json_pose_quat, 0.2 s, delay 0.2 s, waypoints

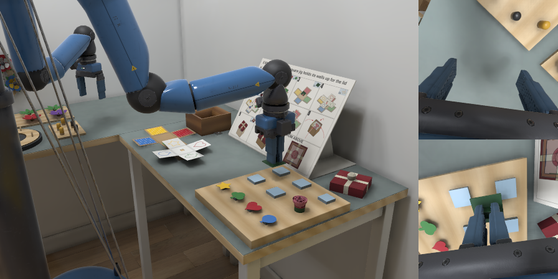R 430 -459 85, 1 -1 -100, 96 -27 1, 11. L 361 373 128, 0 0 -100, -25 97 0, 94. Base. Camera -368 -1041 533, 64 67 -37, 71 -70 -3
{"right": {"position": [0.430, -0.459, 0.085], "rotation": [0.005, 0.796, 0.605, 0.000], "gripper": 0.011}, "left": {"position": [0.361, 0.373, 0.128], "rotation": [0.001, 0.128, -0.992, 0.000], "gripper": 0.094}, "base": [0.000, 0.000, 0.000]}

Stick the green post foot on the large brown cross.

{"right": {"position": [0.435, -0.344, 0.084], "rotation": [0.002, 0.796, 0.605, 0.002], "gripper": 0.008}, "left": {"rotation": [0.001, 0.128, -0.992, 0.001]}}
